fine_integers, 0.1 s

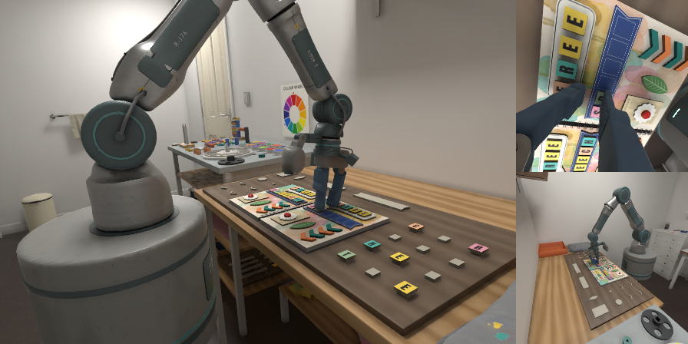R 471 86 46, -16 -5 -99, -94 -29 17, 28. Camera 186 -606 319, 17 96 -23, 98 -19 -7
47134,8579,4561,24201,-17826,-1530,2809

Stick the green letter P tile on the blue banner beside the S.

47217,7574,6616,24205,-17834,-1512,3109
